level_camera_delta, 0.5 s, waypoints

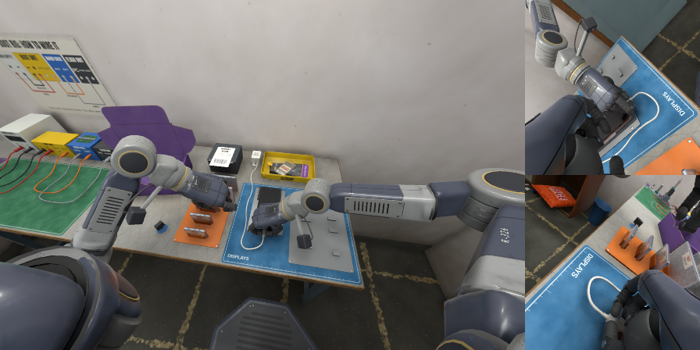R 3 542 236, -7 100 -3, -99 -6 10, 0, tips 18 35 106, 19 56 108, 7 45 63, -10 43 57, -22 42 52. L -123 426 259, 3 98 20, -99 0 15, 18, tips 17 -24 107, 17 -70 108, 7 -43 75, -9 -40 66, -22 -39 60. Base. Camera 555, 0 74 67, 100 0 0

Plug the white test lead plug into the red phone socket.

R504500515500500500501t501518490i504482487m500500499r500499500l500500499 L500501500500500500499t500500500i500500500m500500500r500500500l500500500 B500500500
